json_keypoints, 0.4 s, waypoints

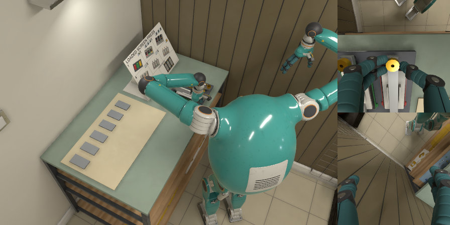R 267 -350 1153, 0 0 -100, 0 100 0, 126, tips 0 -75 146, 12 74 147, -12 74 147. L 359 143 859, 1 -1 -100, -71 71 -1, 21, tips 0 19 145, 12 -19 147, -12 -19 146. Base. Camera -711 571 2262, 60 -15 -79, -23 -97 0
{"right": {"points": [267.1, -349.6, 1273.2, 267.2, -422.8, 1153.2, 267.2, -276.7, 1153.1], "thumb": [0.0, -74.9, 145.6], "index": [11.5, 73.6, 146.7], "middle": [-11.5, 73.6, 146.7]}, "left": {"points": [358.5, 143.7, 979.5, 345.0, 157.1, 859.2, 373.9, 128.2, 859.7], "thumb": [0.0, 19.0, 145.3], "index": [11.5, -18.7, 146.5], "middle": [-11.5, -19.2, 146.2]}, "base": [0.0, 0.0, 0.000]}

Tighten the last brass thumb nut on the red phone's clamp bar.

{"right": {"points": [267.3, -350.0, 1273.0, 267.3, -423.1, 1153.1, 267.3, -277.0, 1153.0]}, "left": {"points": [358.6, 142.0, 979.6, 336.1, 138.3, 859.5, 382.1, 144.2, 859.7], "thumb": [0.0, 22.4, 145.3], "index": [11.5, -21.4, 146.5], "middle": [-11.5, -20.6, 146.2]}}
